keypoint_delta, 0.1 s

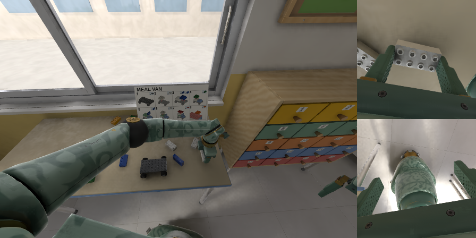R 474 414 39, -4 99 -15, 47 -12 -88, 110. L 136 570 298, 2 100 1, 9 1 -100, 62. Base. Camera 615, 0 72 70, 100 0 0

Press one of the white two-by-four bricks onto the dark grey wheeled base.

R500500500 L476468496481499509514499489 B500500500
